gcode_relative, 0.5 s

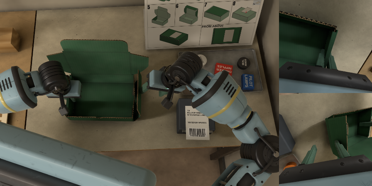R 525 -219 101, 2 41 -91, 4 91 41, 60. L 536 71 33, 1 0 -100, 5 100 0, 9. Base. Camera 213 -177 978, 33 0 -94, -4 -100 -1

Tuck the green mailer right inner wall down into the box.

T1 G91 G1 X-0.9 Y23.2 Z-2.6 A-0.1 B0.0 C-0.2 S76.5
T2 G91 G1 X0.0 Y0.0 Z0.0 A0.0 B0.0 C0.0 S6.1
